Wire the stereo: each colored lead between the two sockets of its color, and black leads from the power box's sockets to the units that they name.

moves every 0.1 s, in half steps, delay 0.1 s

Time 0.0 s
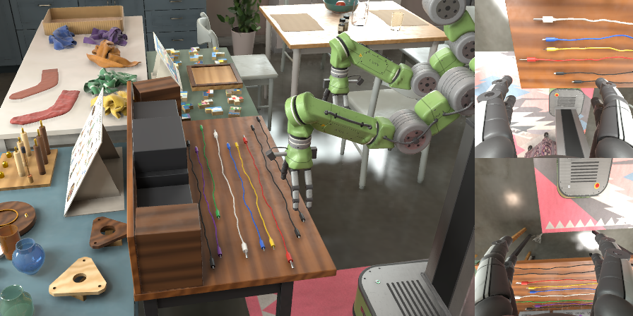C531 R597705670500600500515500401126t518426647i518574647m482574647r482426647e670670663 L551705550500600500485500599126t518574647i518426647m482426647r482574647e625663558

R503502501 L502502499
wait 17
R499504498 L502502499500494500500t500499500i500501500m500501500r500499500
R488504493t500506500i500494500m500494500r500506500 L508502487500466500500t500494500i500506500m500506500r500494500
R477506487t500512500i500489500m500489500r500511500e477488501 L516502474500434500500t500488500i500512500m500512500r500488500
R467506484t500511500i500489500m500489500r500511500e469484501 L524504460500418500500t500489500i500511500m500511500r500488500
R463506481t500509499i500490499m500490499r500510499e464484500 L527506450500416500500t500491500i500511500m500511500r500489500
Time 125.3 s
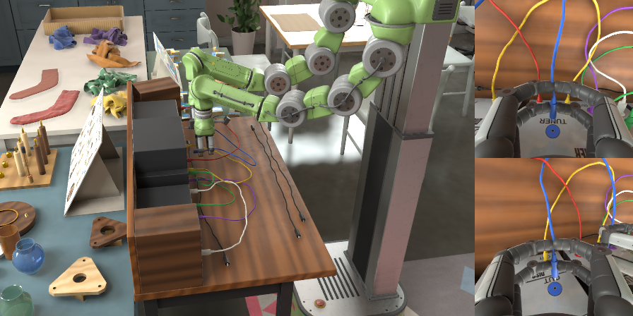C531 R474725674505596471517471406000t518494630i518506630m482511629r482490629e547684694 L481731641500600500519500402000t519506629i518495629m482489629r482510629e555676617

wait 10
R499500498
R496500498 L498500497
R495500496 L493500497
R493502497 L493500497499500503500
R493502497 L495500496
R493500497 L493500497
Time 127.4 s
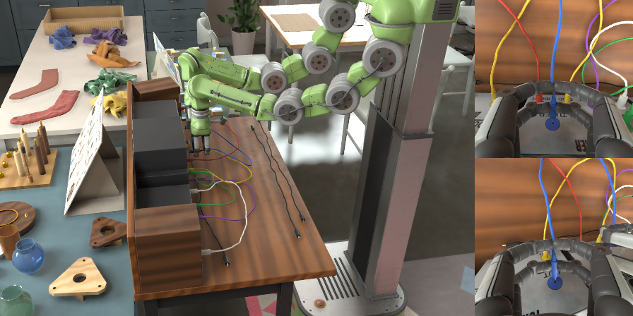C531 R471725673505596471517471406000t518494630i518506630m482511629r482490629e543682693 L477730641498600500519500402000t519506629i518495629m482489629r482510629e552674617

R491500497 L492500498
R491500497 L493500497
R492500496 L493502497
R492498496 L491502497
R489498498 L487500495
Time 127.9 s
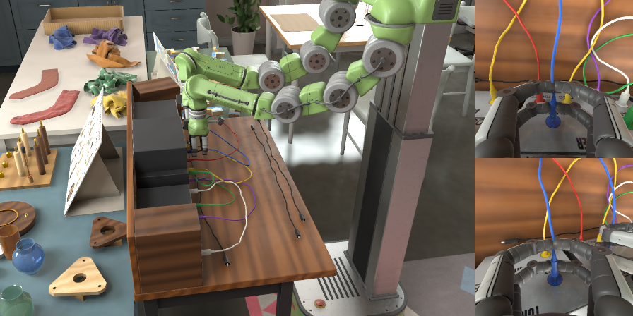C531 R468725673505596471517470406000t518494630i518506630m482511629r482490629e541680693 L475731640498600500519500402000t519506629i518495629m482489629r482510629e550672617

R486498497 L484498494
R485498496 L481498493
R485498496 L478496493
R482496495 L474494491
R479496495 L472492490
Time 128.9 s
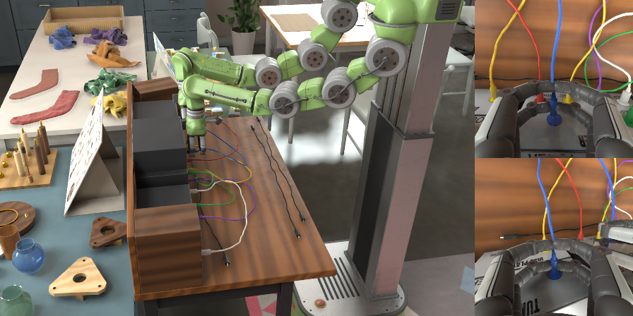C531 R465724672506595471517470406000t518494630i518506630m482510630r482489630e537678693 L474731641498600499519500402000t519506629i518495629m482490630r482510630e548670618

hold
hold
hold
hold
hold
hold
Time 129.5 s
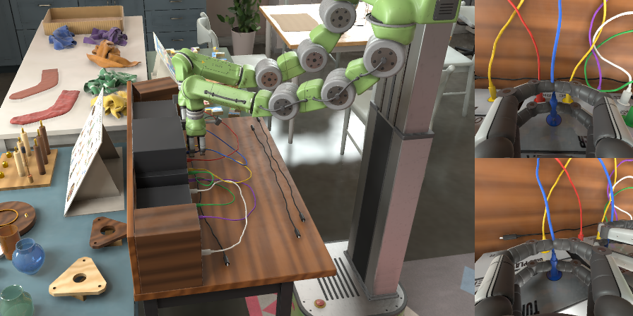C531 R465725672506595471517470406000t518494630i518506630m482510629r482490630e538679693 L473731640499600500520500402000t519506629i518495629m482490630r482511630e548670618

hold
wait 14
L499502498
L493500497
L491498497
L489496495
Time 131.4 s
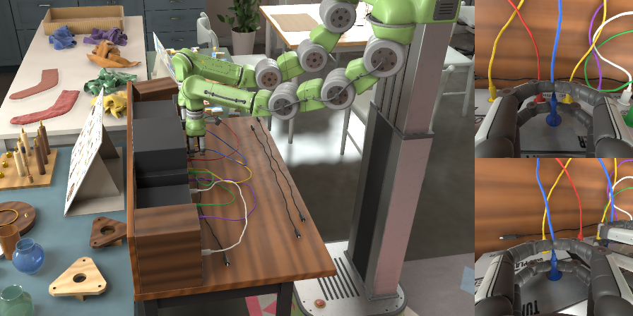C531 R465725672506595471517470406000t518494630i518506630m482510629r482490630e538679693 L473731640499600500519500402000t519506629i518495629m482490630r482511630e548670618

L488496496
L488496496
L485494496
L484494494
L482492495
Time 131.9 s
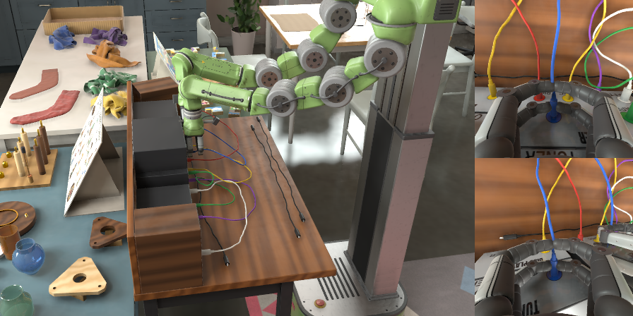C531 R465724672506595471517470406000t518494630i518506630m482510630r482490630e538679693 L472731640500600500519500402000t519506629i518495629m482490630r482511630e546667618

L483492497
L482492495
hold
hold
Lr500477483
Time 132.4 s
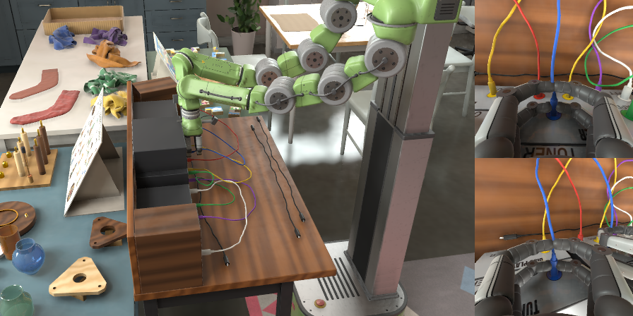C531 R465724672506595471517470406000t518494630i518506630m482510630r482489630e538679693 L471731640500600500520500402000t519506629i518495629m482490630r482511631e544665618

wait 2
R501504497t501513490i500479484m500480486r500521486 L493496497t500488492i500520486m500520485r500479485
Rt501504495i500490492m500490493r500511493 L502500499t500497496i500508494m500510492r500488492
Rt500493500i500506499m500502499r500498499 L503502501t500508500i500493500m500498498r500501498
Rt500489501i500513500m500508501r500493501 Lt500512502i500486502m500492500r500507500
Rt500489502i500514501m500509502r500492501 Lt500512503i500484503m500491501r500508501
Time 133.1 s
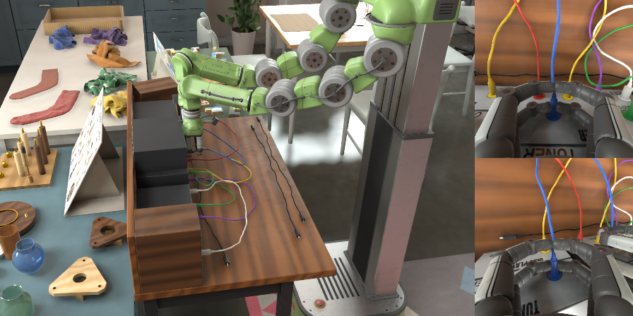C531 R465725672506595471517470406000t519492629i518506629m482511629r482489629e538679693 L471731640499600500519500402000t519508628i518496628m482489630r482511630e546667618

R504502499t500493501r500493501 L504500499i500489502r500507501
R518494502t500498500i500503501m500503501r500497501 L517492500t500502500i500496500m500497500r500503500
R532486505m500500501 L534484504i500501500
R541474506t500501500m500499500r500501500 L553470500t500499500i500501500m500501500r500499500
R543468510 L566460487500502500500i500501500
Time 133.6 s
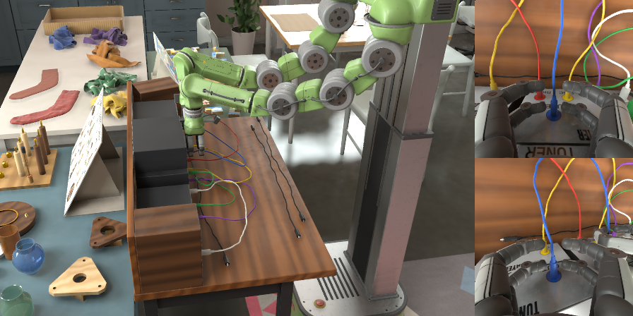C531 R468724672506596471517470406022t519481630i518519631m482519631r482481631e541680693 L473729640499600500519500402022t519519630i518481631m482481630r482519630e549671618

R541472521504500499500 L562470453502506499500
R533480531508500502500 L551490418501508497500
R514492542511500502500 L537502398499508496500
R494500548510500500500 L529504389499508496500
R474504544510500500500e478472510 L524506389499508498500e508502473
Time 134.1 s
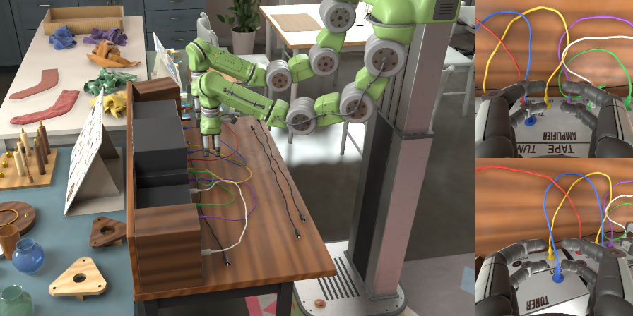C531 R476717681504597476517476404021t519482631i518519631m482518631r482482631e547680696 L488723623499600501514501401021t519518631i518482631m482482630r482518631e563680606

R461504536509500503500e482480502 L524506389499508498500e523502455
R456506527511500505500 L526508388499508498500e521498457
R455512523509500503500 L529512389499510498500
R463526517509500503500 L525518391499510498500
R475542510511500505500 L524524392499508498500
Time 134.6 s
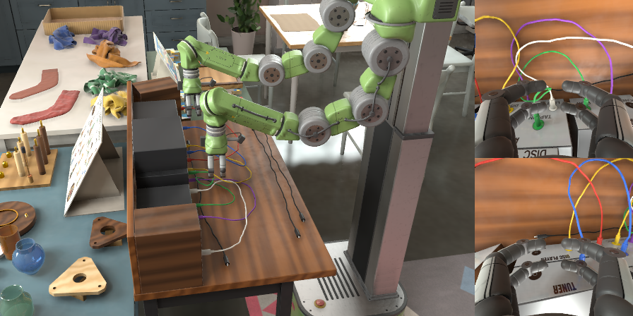C531 R465719690502599485518484403021t519482631i518519631m482518631r482482631e539676697 L494724594500600501505501400021t519518631i518482631m482482630r482518631e570682595

R486552505511500505500 L525526394499508498500
R494556502511500505500 L528528394499508498500
R500558500511500505500 L528528394498508501500
R502556499511500505500 L524528397498508501500
R502558499509500503500 L525538401499508498500
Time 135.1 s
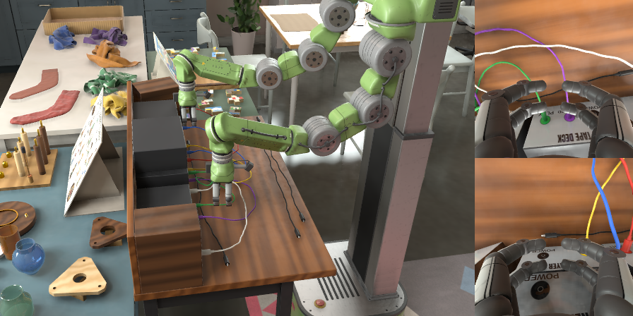C531 R462732692500600493518493402021t519482631i518519631m482518631r482482631e540680695 L500731568501600501498501400021t519518631i518482631m482482630r482518631e573684587

R500558500508500504500 L522550411499508498500
R500558500505500504500 L515570437
R501556502 L510580464498504501500
R501550502 L507570488
R503542501 L503550498
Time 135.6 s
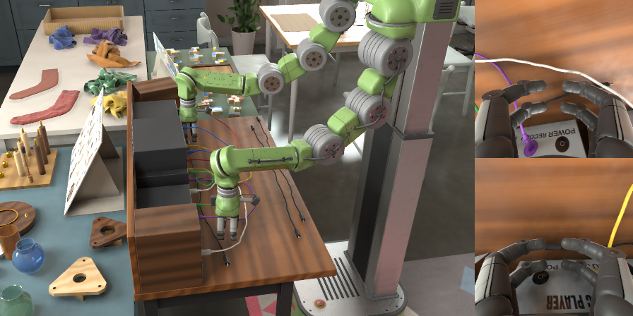C531 R462747692498600499518500402021t519482631i518519631m482518631r482482631e541684694 L504746548502600501492501400021t519518631i518482631m482482630r482518631e573687579

R503528501 L502530503
R503514501 L501514502
R506506501 L506508501
R510506500 L509506499
R517506500 L515506497
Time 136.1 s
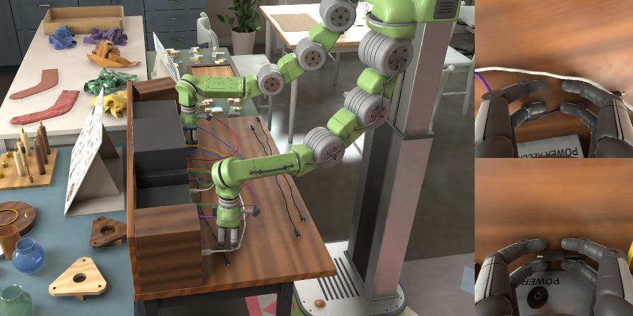C531 R462753692497600499518500402020t519482630i518518630m482518631r482482631e541684694 L504752547501600500492500400021t519518631i518482631m482482630r482518630e574689579

R526504502 L521506495
R533504502 L525506495r500502502
R537504501t500499501 L529504493r500503503
R540504502 L529504493
R543504503i500501501 L529504493r500504503
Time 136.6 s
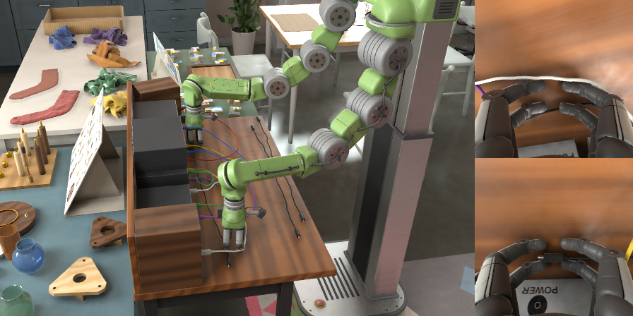C531 R468753692497600499518500402019t519482630i518518630m482518631r482482631e547688694 L509753545501600500492500400021t519518631i518482631m482482630r482516629e578690580

R546504503 L529506493
R546504503 L528506491r500504503
R546504503t500499501i500501501 L529506493
R544504501 L527506494
R544504501 L529506493
